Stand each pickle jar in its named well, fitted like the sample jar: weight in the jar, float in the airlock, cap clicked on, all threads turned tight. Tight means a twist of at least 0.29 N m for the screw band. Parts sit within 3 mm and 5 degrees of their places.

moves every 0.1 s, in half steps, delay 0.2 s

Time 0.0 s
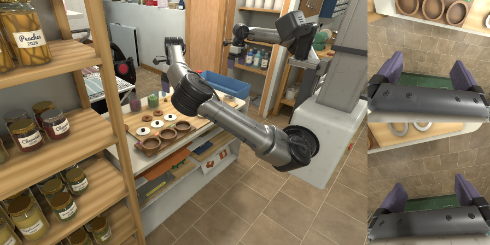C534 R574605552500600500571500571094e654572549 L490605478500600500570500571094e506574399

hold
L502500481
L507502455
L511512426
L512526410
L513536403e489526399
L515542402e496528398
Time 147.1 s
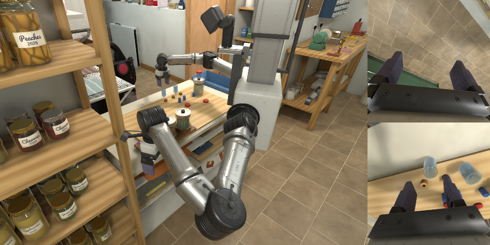C534 R463665619500600499577501564054e545617613 L475637392500600500533500595094e522623333

R498498501
hold
R499508498
R499532498
R499552498
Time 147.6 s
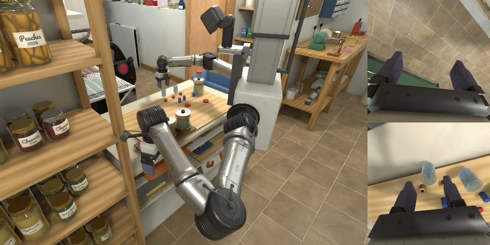C534 R463667619500600500577500563054e545617613 L475637392500600500533500595094e522623333

R499558498
R500552500500500500491
R500546500e496512497
R500534500
hold
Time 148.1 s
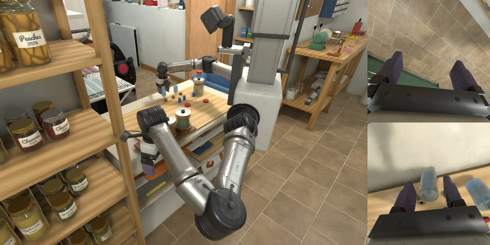C534 R463680619500600500577500563054e544623613 L475637392500600500533500595094e522623333

R500504500
R500500500500500500475
hold
hold
hold
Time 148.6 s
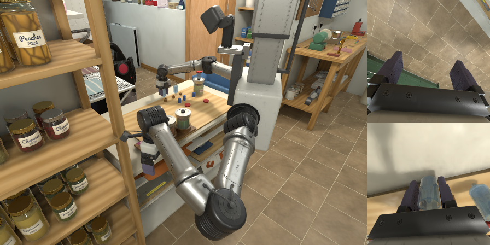C534 R463682619500600500577500563033e543623613 L475637392500600500533500595094e522623333

hold
hold
R501462497
R502428490
R503420461
R509440427
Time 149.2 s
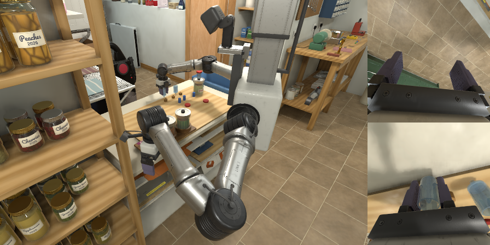C534 R463675618500600500577500563033e544620613 L475637392500600500533500595094e522623333

R513458401
R514468394
R513472392
R513472392
R512472390e483480488
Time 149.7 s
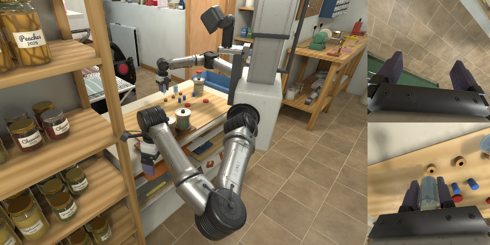C534 R466664595500600500577500563033e546615614 L475637392500600500533500595094e522623333

R514474391e480478485
R514472389
R513474392
R512472390
R513472392
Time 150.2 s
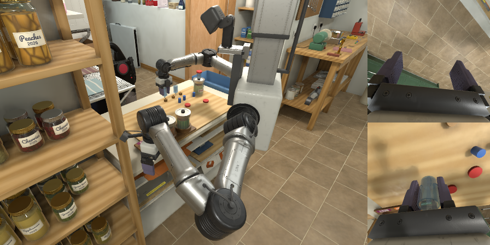C534 R469657567500600500577500563033e539610609 L475637392500600500533500595094e522623333

R513472392
R514474394e455474457
R513472392
R513472392
R513472392
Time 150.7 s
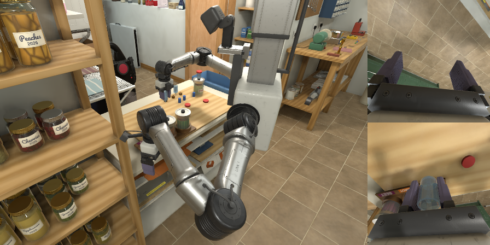C534 R473650539500600500577500563033e528604599 L475637392500600500533500595094e522623333

R514472394
R514472394
R513474392e457472428
R513476392e458472422
R514482394e460480421
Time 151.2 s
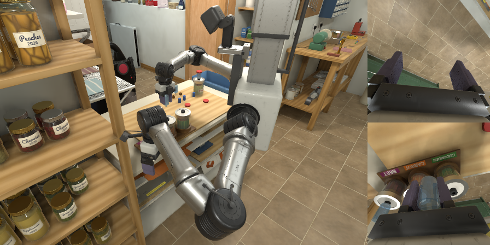C534 R476642512500600500577500563033e516598583 L475637392500600500533500595094e522623333

R511500413e468490433
R507516437e477500451
R502516468e487504473
Re496502491
R500500500
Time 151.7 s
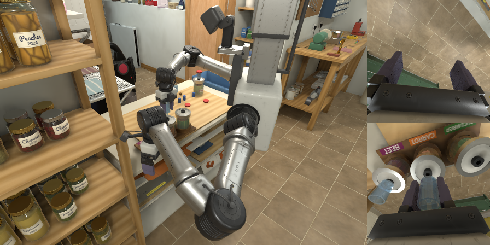C534 R478643492500600500577500563033e509596568 L475637392500600500533500595094e522623333

hold
hold
hold
R499514503
R499528503
R500534500
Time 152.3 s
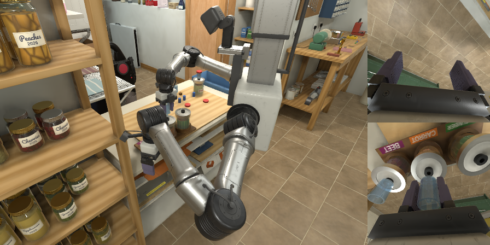C534 R478643492500600500577500563033e509596568 L475637392500600500533500595094e522623333

R500530500
R500526500
R500522500
hold
R500504500
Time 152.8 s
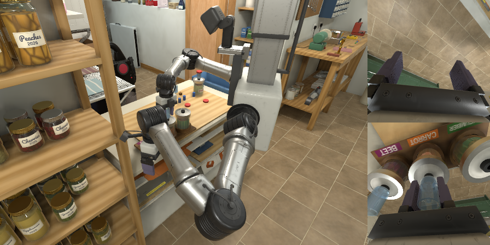C534 R478650492500600500577500563033e508600568 L475637392500600500533500595094e522623333

hold
hold
R500500500
hold
hold
hold
R500500500500500500515
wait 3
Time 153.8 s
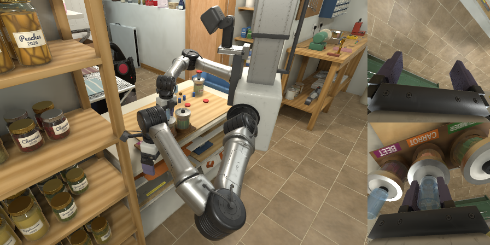C534 R478651492500600500577500563038e508600568 L475637392500600500533500595094e522623333

hold
hold
R500486500
R500450500
R499416503500500500506
R501394511
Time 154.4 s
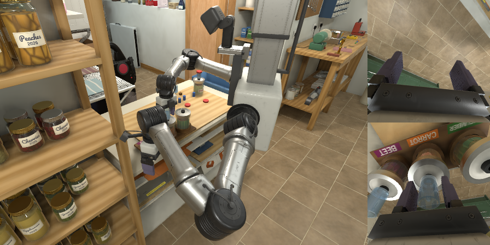C534 R478647492500600500577500563048e508598568 L475637392500600500533500595094e522623333

R502402532
R504434569
R504472600
R506502615e551508589
R505516617
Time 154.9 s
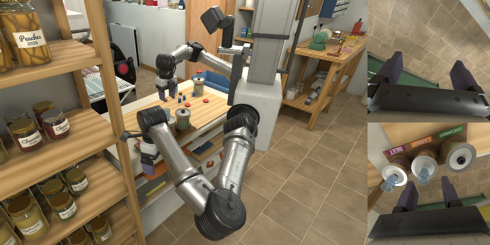C534 R479627505500600500577500563048e515590577 L475637392500600500533500595094e522623333

R505524617
R505528617
R507530616
R507528616
R504528615e564524560
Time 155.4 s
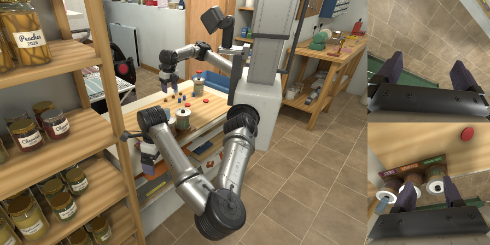C534 R480633535500600499577501564054e530597599 L475637392500600500533500595094e522623333

R504528615
R504528615
R506528615
R506528615
R504528615
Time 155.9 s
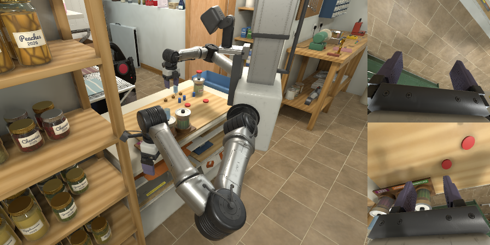C534 R482641565500600499577500564054e547605613 L475637392500600500533500595094e522623333

R505528617e552514526
R505528617
R506526615
R506528615
R504528615
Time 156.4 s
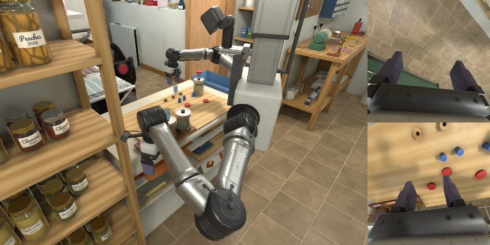C534 R483648595500600499577500564054e560610620 L475637392500600500533500595094e522623333

R504530615
R503532614
R504540602
R502554570
R502556537
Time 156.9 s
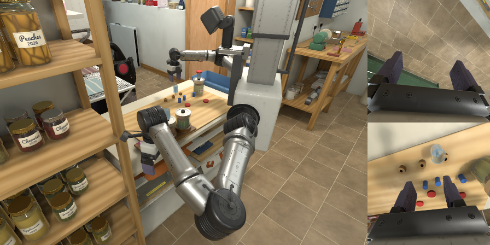C534 R485656624500600499577500564054e566615622 L475637392500600500533500595094e522623333

R499534512e500504500
R499510503
hold
hold
R499524498
